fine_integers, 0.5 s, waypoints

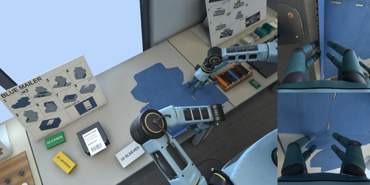R 513 -137 830, 2 29 -96, -16 95 28, 41, tips 19 -28 131, 19 29 132, -19 29 131, -19 -28 131. L 346 3 836, 28 0 -96, 96 -1 28, 17, tips 19 16 131, 19 -17 131, -19 -17 131, -19 15 131. Base. Camera 133 382 1752, 48 -22 -85, -51 -86 -6
51326,-13663,83021,-2353,30539,4419,4138,1860,-2809,13119,1857,2949,13163,-1857,2879,13122,-1857,-2817,13063,34597,293,83558,20783,20649,2905,1712,1852,1632,13098,1857,-1699,13113,-1857,-1719,13095,-1857,1486,13139,0,0,0

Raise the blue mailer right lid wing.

59193,-17847,84128,2539,27916,10963,4054,1881,-2808,13117,1857,2849,13156,-1857,2864,13092,-1857,-2844,13068,34652,300,83466,20787,20658,2901,0,1852,670,13100,1857,-764,13128,-1857,-818,13105,-1857,425,13143,23,6,-1
